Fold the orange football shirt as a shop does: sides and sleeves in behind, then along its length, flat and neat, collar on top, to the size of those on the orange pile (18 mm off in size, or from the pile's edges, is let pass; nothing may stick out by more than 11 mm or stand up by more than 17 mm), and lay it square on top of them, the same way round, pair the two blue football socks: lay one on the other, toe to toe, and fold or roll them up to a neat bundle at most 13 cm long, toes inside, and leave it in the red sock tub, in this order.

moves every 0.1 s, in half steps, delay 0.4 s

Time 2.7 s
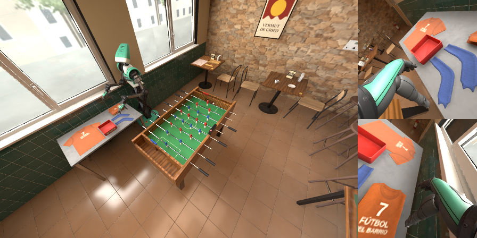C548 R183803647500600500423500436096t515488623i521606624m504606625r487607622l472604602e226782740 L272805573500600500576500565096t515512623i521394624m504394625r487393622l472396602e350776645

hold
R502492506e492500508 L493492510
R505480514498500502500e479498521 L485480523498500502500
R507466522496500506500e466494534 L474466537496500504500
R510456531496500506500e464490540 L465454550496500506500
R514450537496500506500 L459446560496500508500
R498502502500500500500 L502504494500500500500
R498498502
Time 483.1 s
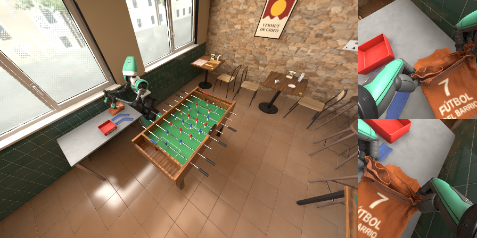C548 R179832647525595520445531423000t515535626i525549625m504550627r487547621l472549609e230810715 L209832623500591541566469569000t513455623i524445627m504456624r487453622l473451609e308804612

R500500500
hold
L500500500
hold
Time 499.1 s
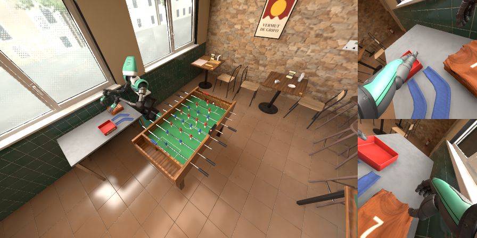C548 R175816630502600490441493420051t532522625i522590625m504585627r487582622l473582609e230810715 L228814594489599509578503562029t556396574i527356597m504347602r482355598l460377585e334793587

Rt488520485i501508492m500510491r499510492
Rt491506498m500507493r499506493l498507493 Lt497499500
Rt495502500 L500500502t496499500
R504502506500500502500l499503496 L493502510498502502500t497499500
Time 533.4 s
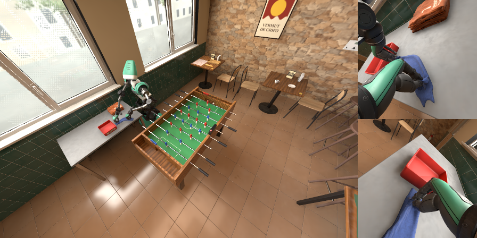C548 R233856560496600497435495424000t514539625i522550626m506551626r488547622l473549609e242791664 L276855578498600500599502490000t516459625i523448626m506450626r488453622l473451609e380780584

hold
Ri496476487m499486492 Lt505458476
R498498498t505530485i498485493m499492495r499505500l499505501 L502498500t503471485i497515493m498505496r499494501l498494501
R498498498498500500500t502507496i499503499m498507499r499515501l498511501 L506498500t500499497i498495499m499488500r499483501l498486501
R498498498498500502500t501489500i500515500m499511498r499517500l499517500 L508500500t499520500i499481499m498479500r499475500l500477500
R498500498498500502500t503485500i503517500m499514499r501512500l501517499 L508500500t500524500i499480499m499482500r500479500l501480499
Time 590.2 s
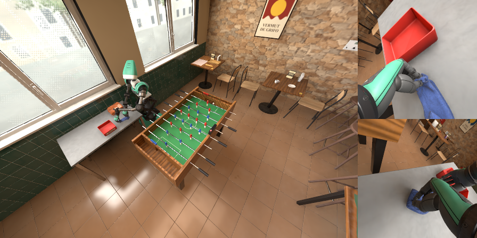C548 R267854589499600498490498401000t516540625i517553626m506544568r490540560l479540555e244823694 L236853566513598516562479575000t516460625i522445627m503451626r487453622l473451610e331804585

Rr500501498
R498496502m500501498l500501499
R496492502r500502499
R494488502498500500500
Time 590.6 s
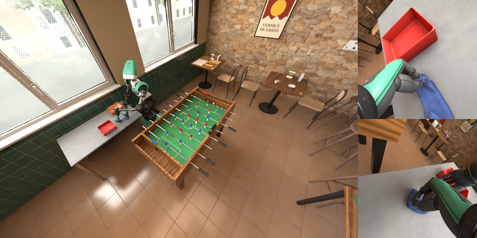C548 R267854589499600498490498401000t516540625i519553626m506544565r490541557l478541552e244823694 L236853566513598516562479575000t516460625i522445627m503451626r487453622l473451610e331804585

R494488502
R496490500498500498500
R496490500
hold
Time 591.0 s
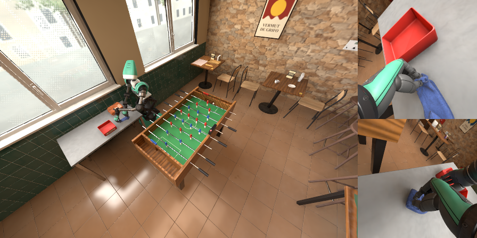C548 R266853590499600498490498401000t516540625i519553626m506545563r490543556l478542551e243823694 L236853566513598516562479575000t516460625i522445627m503451626r487453622l473451610e331804585

hold
hold
R498496500496500502500
R494492502494500502500
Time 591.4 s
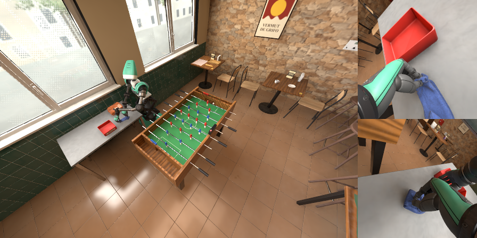C548 R265851590500600497490497401000t516540625i519553626m506545563r490543556l478542551e242823694 L236853566513598516562479575000t516460625i522445627m503451626r487453622l473451610e331804585

R490490501492500502500
R486490501490500501500
R484490501488500501500
R482492501486500501500
R480496501486500501500
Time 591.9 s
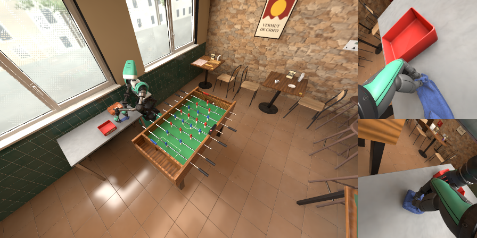C548 R265850590499600495490495401000t516540625i519553626m506545563r490543556l478542551e242824695 L236853566513598516562479575000t516460625i522445627m503451626r487453622l473451610e331804585

R480500501486500501500
R478502501486498501500
R478506503488500501500
R480508503488500501500
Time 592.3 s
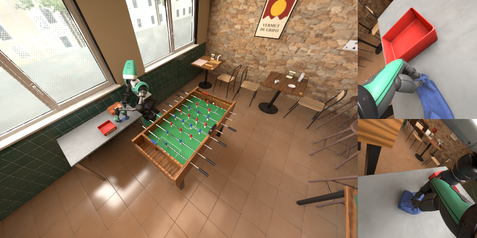C548 R261848589498599485490484402000t516540625i519553626m506545563r490543556l478542551e240825701 L236853566513598516562479575000t516460625i522445627m503451626r487453622l473451610e331804585

R484510501490500501500
R488512499492500502500
R490514499
R492512502496500500500
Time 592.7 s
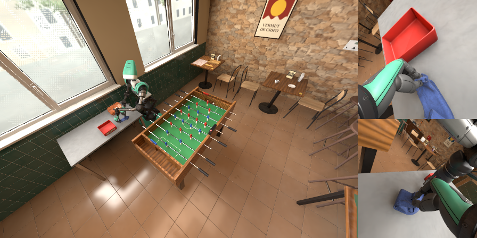C548 R256849589498597475490475404000t516540625i519553626m506545563r490543556l478542551e238826706 L236853566513598516562479575000t516460625i522445627m503451626r487453622l473451610e331804585

R494510500
hold
hold
hold
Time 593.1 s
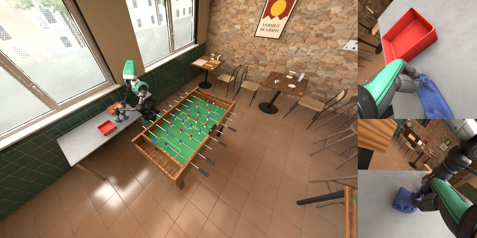C548 R254851589497595470491470405000t516540625i519553626m506545563r490543556l478542551e238827708 L236853566513598516562479575000t516460625i522445627m503451626r487453622l473451610e331804585

R500500500
R502504500504500500500
R502506500506500500500
R502506498508500500500
R502506498508500500500
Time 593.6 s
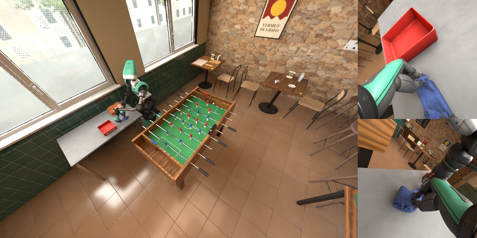C548 R253852589497595469491469405000t516540625i519553626m506545563r490543556l478542551e238827709 L236853566513598516562479575000t516460625i522445627m503451626r487453622l473451610e331804585

R502504498506500500500
R502502500
hold
hold
